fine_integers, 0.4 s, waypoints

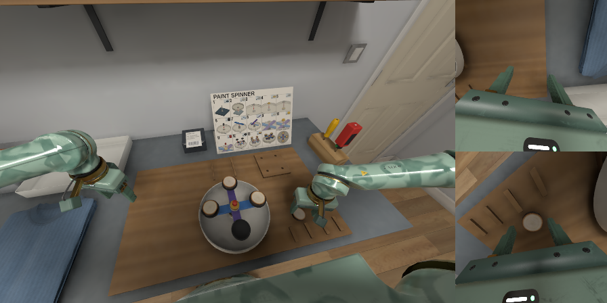R 282 -326 57, -1 0 -100, 34 94 0, 65. L 407 264 168, 0 0 -100, 35 94 0, 70. Base. Head -12 47. Camera 127 -16 604, 67 -14 -73, -20 -98 0
28175,-32571,5679,-5417,-30874,11,6474,40732,26366,16770,5536,30870,-53,6973,0,0,0,-2039,8219

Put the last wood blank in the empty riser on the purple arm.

28621,-32506,3091,-5409,-30860,30,6474,40756,26371,16756,5538,30872,-55,6974,-6,-3,0,-2035,8219
